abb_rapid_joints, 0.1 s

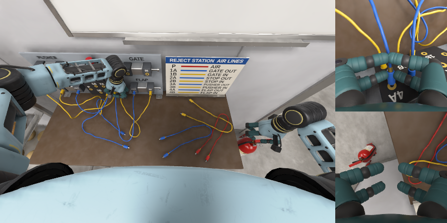R joints -38 51 25 131 55 -96 -55, 287 -386 131, 0 0 -100, 29 96 0, 20, tips 19 -18 109, 19 18 109, -19 18 109, -19 -18 109. L joints 80 42 -105 85 68 -81 -48, 515 293 110, 4 34 -94, 12 93 34, 0, tips 19 1 105, 19 -10 104, -19 -12 109, -19 11 109. Torso joints 834. Base. Head 1 62. Camera 116 1 675, 47 1 -88, 2 -100 0
T_ROB_R: MoveAbsJ [-38.1,50.9,25.4,130.8,55.2,-95.7,-55.4], vmax, fine, tool0;
T_ROB_R: g_MoveTo 19.6;
T_ROB_R: Set_thumb [18.6,-17.9,109.1];
T_ROB_R: Set_index [18.6,17.9,108.9];
T_ROB_R: Set_middle [-18.6,17.9,108.9];
T_ROB_R: Set_ring [-18.6,-17.8,109.0];
T_ROB_L: MoveAbsJ [80.0,41.6,-105.2,84.7,68.2,-80.9,-47.8], vmax, fine, tool0;
T_ROB_L: g_MoveTo 0.0;
T_ROB_L: Set_thumb [18.6,1.0,105.1];
T_ROB_L: Set_index [18.6,-10.0,103.9];
T_ROB_L: Set_middle [-18.6,-11.9,108.5];
T_ROB_L: Set_ring [-18.6,11.0,108.6];
Set_torso [833.5];
Set_base [0.0,0.0,0.0];
Set_head [1.3,61.8];

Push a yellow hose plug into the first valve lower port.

T_ROB_R: MoveAbsJ [-37.9,51.0,25.2,130.6,55.2,-95.7,-55.4], vmax, fine, tool0;
T_ROB_R: g_MoveTo 20.4;
T_ROB_R: Set_thumb [18.6,-18.4,108.6];
T_ROB_R: Set_index [18.6,18.2,109.1];
T_ROB_R: Set_middle [-18.6,18.2,109.1];
T_ROB_R: Set_ring [-18.6,-18.3,109.1];
T_ROB_L: MoveAbsJ [80.4,41.3,-104.8,84.6,68.5,-81.5,-48.1], vmax, fine, tool0;
T_ROB_L: Set_thumb [18.5,-4.8,100.3];
T_ROB_L: Set_index [18.6,-0.4,97.1];
T_ROB_L: Set_middle [-18.6,4.0,95.1];
T_ROB_L: Set_ring [-18.6,-5.0,95.1];
Set_base [0.1,0.0,0.0];
